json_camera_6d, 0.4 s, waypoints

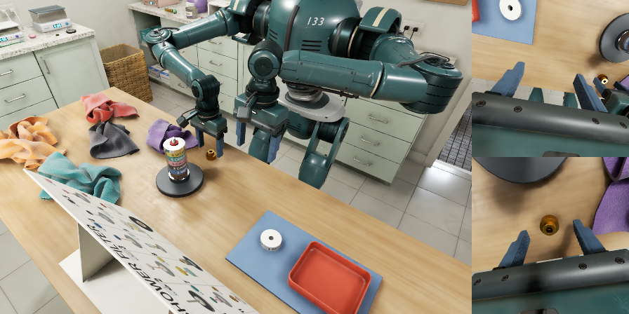R -82 -29 916, 0 77 64, -78 -40 48, 71. L 47 -21 674, -5 78 63, -77 -43 48, 80. Base. Camera 610, 1 -76 -65
{"right": {"position": [-0.082, -0.029, 0.916], "rotation": [-0.628, 0.499, -0.597, -0.778, -0.403, 0.482], "gripper": 0.071}, "left": {"position": [0.047, -0.021, 0.674], "rotation": [-0.642, 0.457, -0.615, -0.765, -0.431, 0.478], "gripper": 0.080}, "base": [0.000, 0.000, 0.000]}

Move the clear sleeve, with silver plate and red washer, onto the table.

{"right": {"position": [-0.198, -0.101, 0.883], "rotation": [-0.493, 0.128, -0.860, -0.839, -0.330, 0.432], "gripper": 0.072}, "left": {"position": [-0.084, -0.059, 0.722], "rotation": [-0.747, 0.137, -0.650, -0.611, -0.527, 0.591], "gripper": 0.080}, "base": [0.000, 0.000, 0.000]}
